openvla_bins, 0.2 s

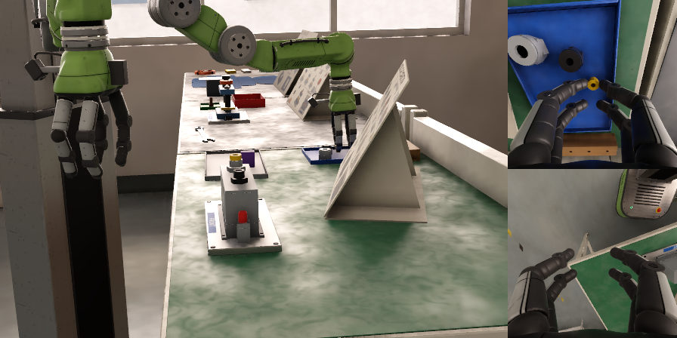R -211 -11 900, 3 97 25, 26 -25 93, 52, tips 18 -34 147, 18 34 146, -18 34 147, -18 -33 146. L 246 -68 1817, 10 97 24, -1 -24 97, 14, tips 18 16 146, 18 -14 147, -18 -14 147, -18 14 147. Base. Camera 412, -3 -97 -24

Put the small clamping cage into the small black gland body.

128 128 128 128 128 128 105 128 128 128 128 128 128 128 128 128 128 128 128 128 128 128 128 128 128 24 128 130 128 128 126 127 128 131 128 128 126 128 128 128 128
